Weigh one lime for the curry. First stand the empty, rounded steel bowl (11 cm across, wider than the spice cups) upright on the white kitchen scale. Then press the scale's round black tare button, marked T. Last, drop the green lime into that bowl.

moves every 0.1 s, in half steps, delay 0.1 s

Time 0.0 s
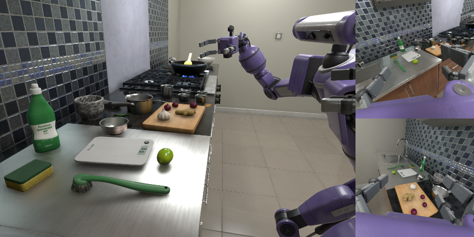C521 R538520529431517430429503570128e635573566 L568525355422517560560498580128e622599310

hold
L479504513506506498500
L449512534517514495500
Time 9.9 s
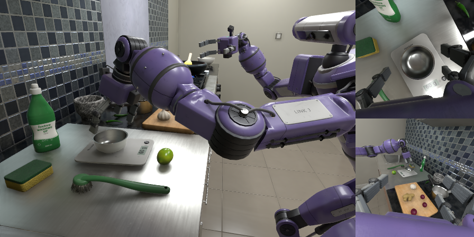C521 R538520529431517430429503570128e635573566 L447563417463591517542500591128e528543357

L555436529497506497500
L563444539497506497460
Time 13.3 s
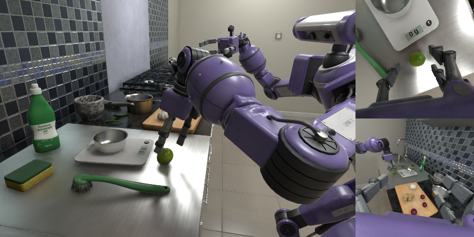C521 R538520529431517430429503570128e636573566 L490580404472595510541503591083e545546326

L493544503
L496522502
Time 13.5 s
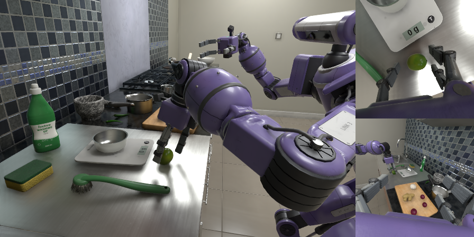C521 R538520529431517430429503570128e636573566 L489585404472595510541503591083e546548326

L500506500
hold
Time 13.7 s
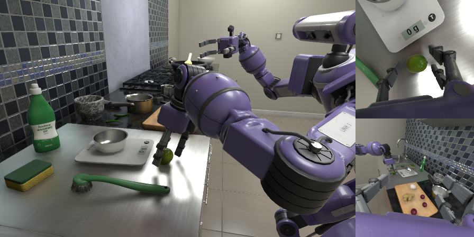C521 R538520529431517430429503570128e635573566 L489585404472595510542503591083e546549326

hold
L500500500500500500464
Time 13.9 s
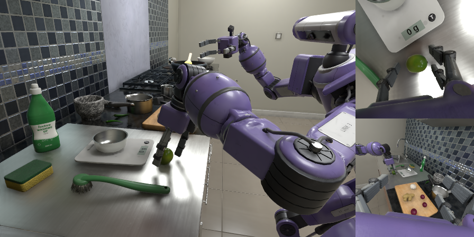C521 R538520529431517430429503570128e635573566 L489585404472595510542503591083e546549326

hold
hold
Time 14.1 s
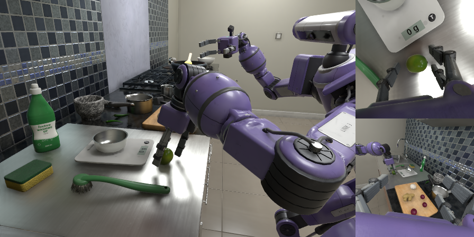C521 R538520529431517430429503570128e635573566 L489585404472595510542503591083e546549326

hold
hold
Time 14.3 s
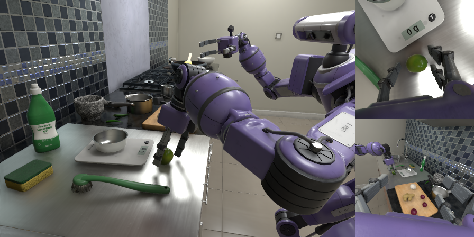C521 R538520529431517430429503570128e635573566 L489585404472595510542503591065e546549326

hold
hold
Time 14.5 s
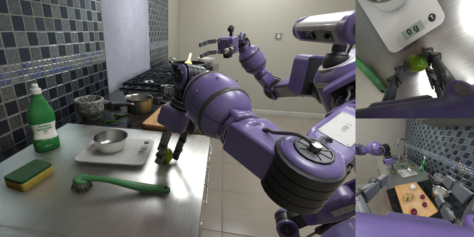C521 R538520529431517430429503570128e635573566 L489585404472595510542503591049e546549326

hold
hold
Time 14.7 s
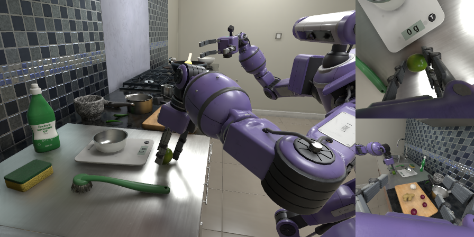C521 R538520529431517430429503570128e635573566 L489585404472595510542503591049e546549326

hold
L500474500
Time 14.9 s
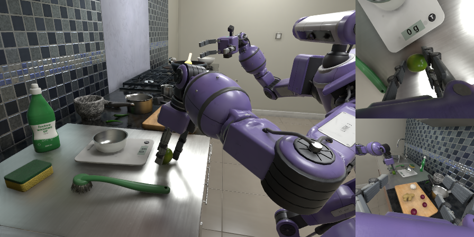C521 R538520529431517430429503570128e635573566 L490585404472595510542503591049e546549326

L500448500
L500432500
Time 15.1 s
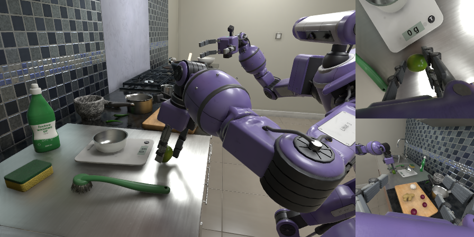C521 R538520529431517430429503570128e635573566 L489578404472595510542503591049e545547327

L500434500
L500460500
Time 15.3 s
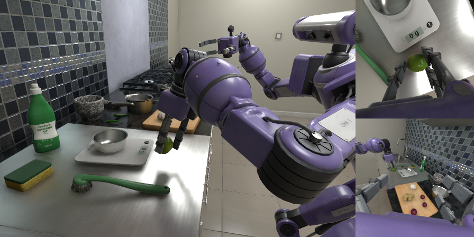C521 R538520529431517430429503570128e635573566 L489572404471595510542503591049e544544328

L500488500
L500500500
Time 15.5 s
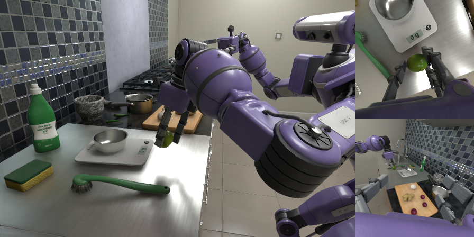C521 R538520529431517430429503570128e635573566 L490571404472595510542503591049e544543328

hold
L494498502
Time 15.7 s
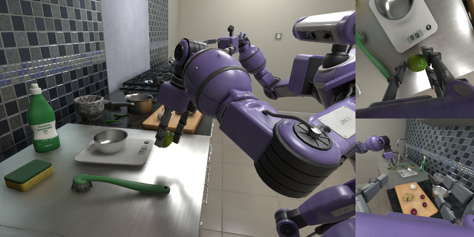C521 R538520529431517430429503570128e635573566 L490571404472595510542503591049e544543328

L461492511502492499500
L427488521506486500500
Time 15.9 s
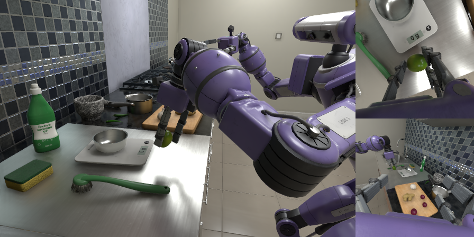C521 R538520529431517430429503570128e636573566 L486570405472595510539502592049e542544331

L406484530506484500500
L400482530506482500500
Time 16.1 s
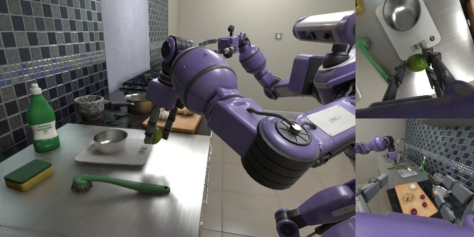C521 R538520529431517430429503571128e636573566 L473568409472595511532499595049e537544338

L398480531506480500500
L398482531507480501500
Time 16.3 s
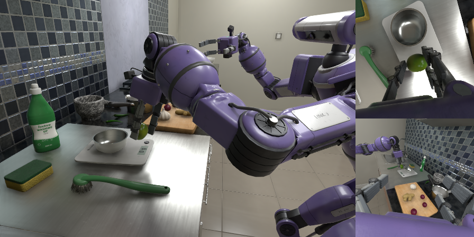C521 R538520529431517430429503571128e636573566 L462566412472595511525496597049e532543346

L398488531507480501500
L406502528505482502500
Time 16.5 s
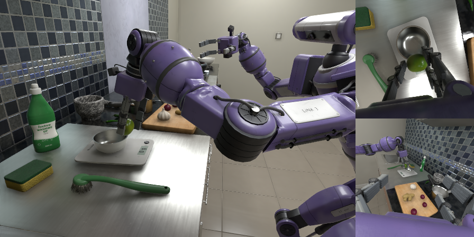C521 R538520529431517430429503571128e636573566 L454565415472595512519494598049e528541356

L433524521503488503500
L461544511503492503500
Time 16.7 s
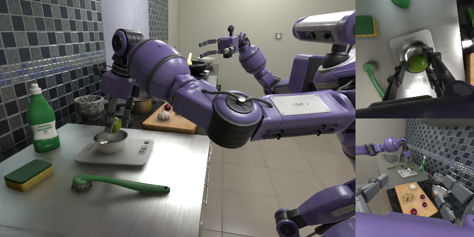C521 R538520529431517430429503571128e636573566 L446567417472595512514492599049e526540363

L482546503
L494536500
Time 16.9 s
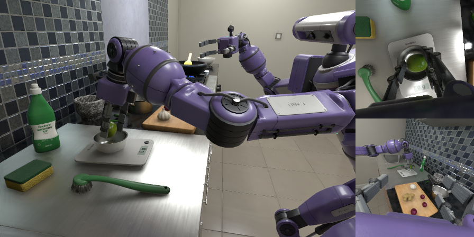C521 R538520529431517430429503570128e636573566 L444573418471595512513491599049e526543364

L500516500
hold
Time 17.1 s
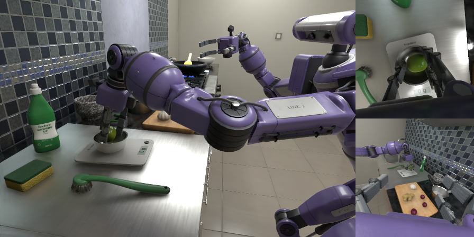C521 R538520529431517430429503570128e636573566 L444575418470595512513492599049e526544363

hold
L500500500
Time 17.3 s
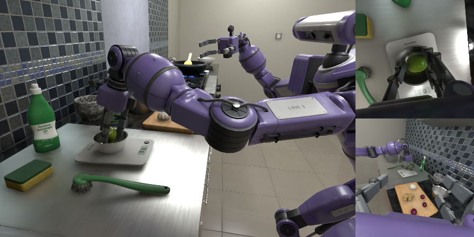C521 R538520529431517430429503570128e635573566 L444575418470595512513492599049e526544363

L500500500500500500504
L500500500
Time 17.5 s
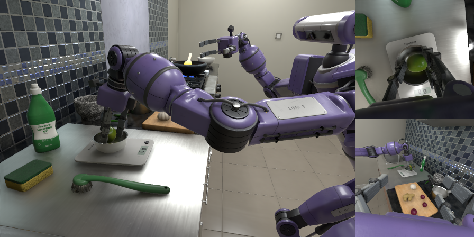C521 R538520529431517430429503570128e635573566 L444575418470595512513492599049e526544363

hold
hold
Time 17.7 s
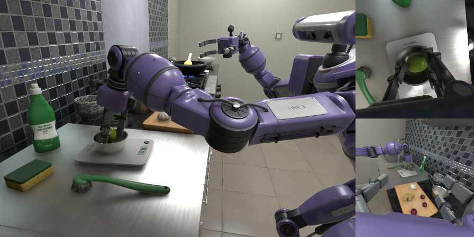C521 R538520529431517430429503570128e635573566 L444575418470595512513492599053e526544363

hold
hold
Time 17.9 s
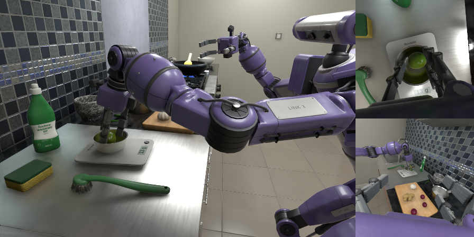C521 R538520529431517430429503570128e635573566 L444575418470595512513491599053e526544363

hold
hold
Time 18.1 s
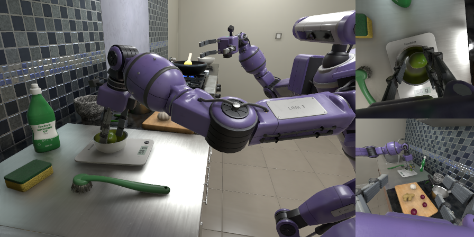C521 R538520529431517430429503570128e635573566 L444575418470595512513492599053e526544363

hold
L500456500500500500540
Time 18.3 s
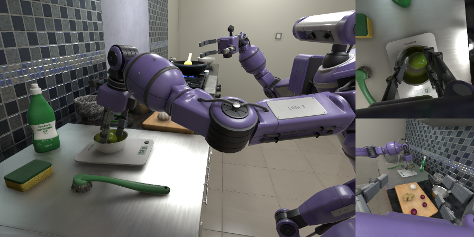C521 R538520529431517430429503570128e635573566 L444574418471595512513492599053e526544363

L504414500500500500540
L530406494500500500540
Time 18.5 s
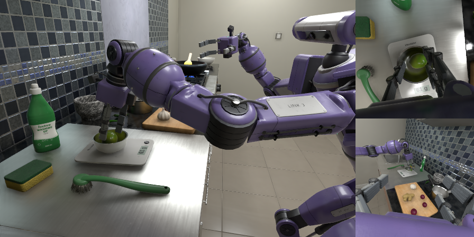C521 R538520529431517430429503570128e635573566 L445563418470595512513491599054e525539364

L556426488499500498540
L559446487500500500540
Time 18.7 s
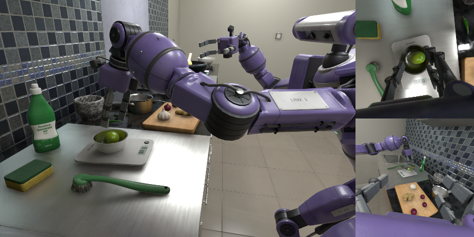C521 R538520529431517430429503570128e635573566 L450557416470595512513492599073e526536361

L552462490500500500540
L533482495499500498536e507488480
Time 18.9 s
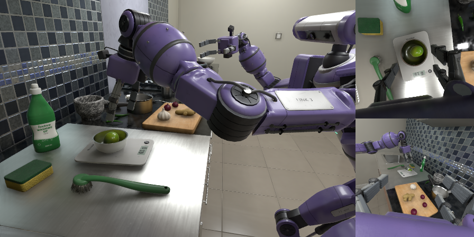C521 R538520529431517430429503570128e635573566 L456552415469594512513492599093e528535357

hold
hold
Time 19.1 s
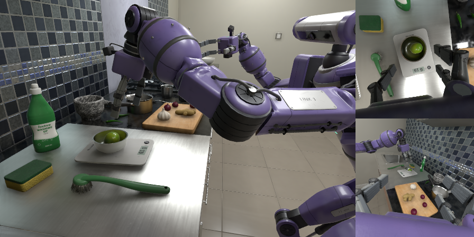C521 R538520529431517430429503570128e635573566 L457552415470595512513492599128e528534356

L498500501
hold
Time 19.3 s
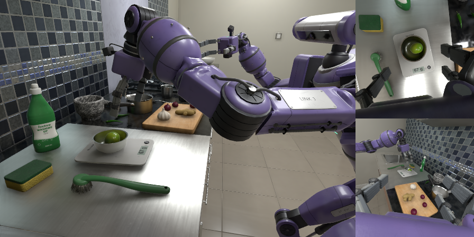C521 R538520529431517430429503570128e635573566 L457552415470595512513492599128e528534356

hold
hold
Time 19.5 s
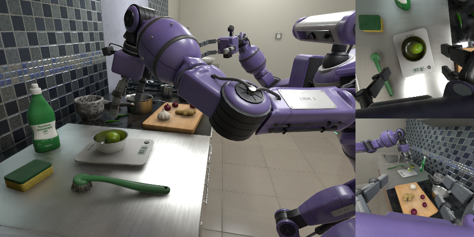C521 R538520529431517430429503570128e635573566 L457551415471595512513492599128e528534356

hold
hold
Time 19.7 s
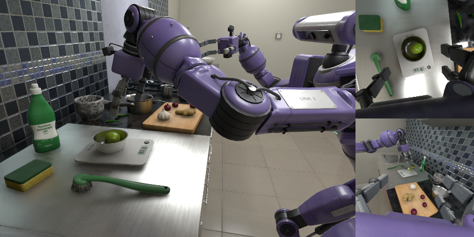C521 R538520529431517430429503570128e635573566 L457552415471595512513492599128e528534356

hold
hold
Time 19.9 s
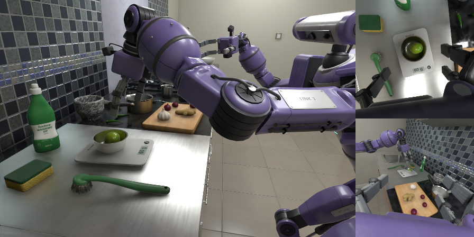C521 R538520529431517430429503570128e635573566 L457552415471595512513492599128e528534356

hold
hold
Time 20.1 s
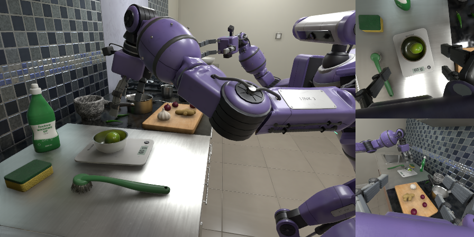C521 R538520529431517430429503570128e635573566 L457552415471595512513492599128e528534356

hold
hold
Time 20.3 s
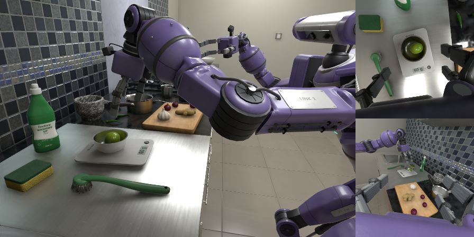C521 R538520529431517430429503570128e635573566 L457552415471595512513492599128e528534356

hold
hold
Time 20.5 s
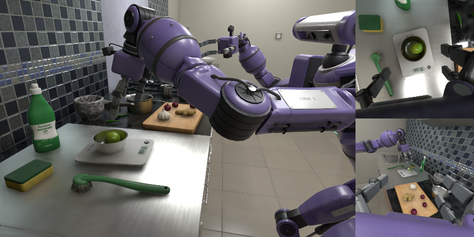C521 R538520529431517430429503570128e635573566 L457552415471595512513492599128e528534356

hold
hold
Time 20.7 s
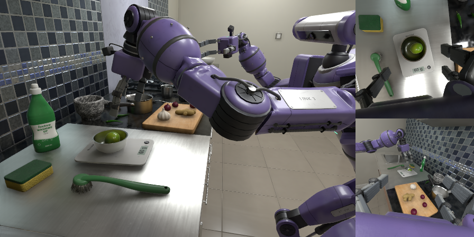C521 R538520529431517430429503570128e635573566 L457552415471595512513492599128e528534356

done
